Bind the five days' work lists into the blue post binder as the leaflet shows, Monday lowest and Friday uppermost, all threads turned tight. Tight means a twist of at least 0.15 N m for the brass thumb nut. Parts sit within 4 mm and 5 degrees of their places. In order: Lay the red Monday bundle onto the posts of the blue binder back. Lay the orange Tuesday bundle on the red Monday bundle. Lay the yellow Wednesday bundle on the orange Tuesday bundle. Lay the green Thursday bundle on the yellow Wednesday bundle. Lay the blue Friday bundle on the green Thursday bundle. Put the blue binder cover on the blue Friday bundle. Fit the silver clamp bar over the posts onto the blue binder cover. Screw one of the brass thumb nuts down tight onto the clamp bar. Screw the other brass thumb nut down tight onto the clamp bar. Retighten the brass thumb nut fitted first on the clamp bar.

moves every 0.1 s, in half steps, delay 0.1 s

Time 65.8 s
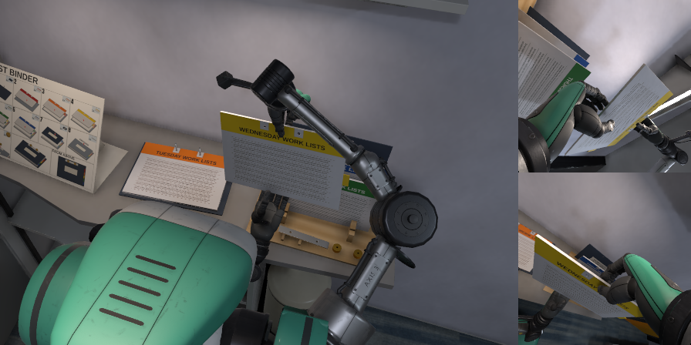C551 R519690434509599490532507594000t515540624i522553625m505553624r489543556l478542550e568671365 L515736429516402513477483404026t515474624i521434626m504433625r488435622l473432609e430746400

Lt500496500i500505500m500505500r500506500l500505500
Lt500496500i500506500m500505500r500506500l500505500
Rt503535481 Lt500496500i500506500m500505500r500506500l500505500
Lt500496500i500506500m500505500r500506500l500505500
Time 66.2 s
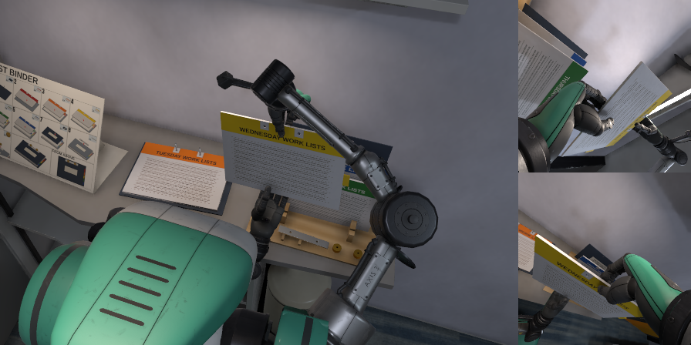C551 R519690434509599490532507594000t515540624i522553625m505553624r489543556l478542550e568671365 L515735430516402513477483404015t515470624i521441626m504440625r488442622l473438609e430746400

Lt500495500i500506500m500505500r500506499l500505500
Lt500495500i500506500m500505500r500505499l500505500
Lt499495500i500506500m500505500l500505500
Lt499495500m500505500l500504500
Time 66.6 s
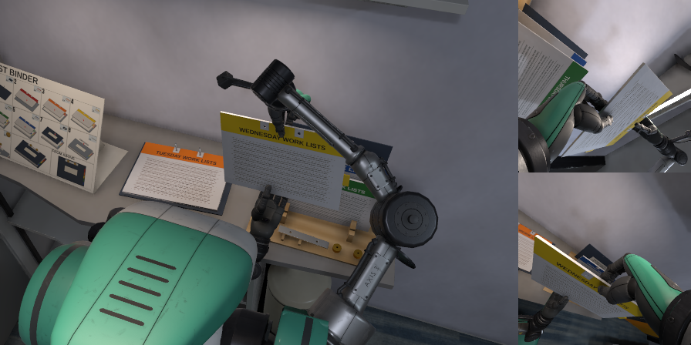C551 R519690434509599490532507594000t515540624i522553625m505553624r489543556l478542550e568671365 L515735430516402513477483404004t515465625i521447626m504446625r488448621l473445609e430746400

Lt500493498i500506498m500501499r500504500l500506500
Lt503478491i499513494m500503497l500504500
Lt505466482i498520490m500507495
Lt505464480i498522488r501505498
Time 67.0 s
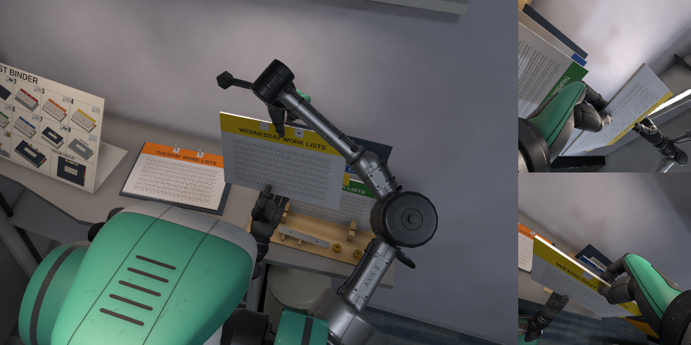C551 R519690434510599490532507594000t515540624i522553625m505553624r489543556l478542550e568671365 L515735430516402513477483404000t516462624i521447626m504448624r487450622l473450609e430746400

Rt502535481 Lt504465481i497525488m501509496r501506497l500501500
Li497525488r501507497
hold
hold
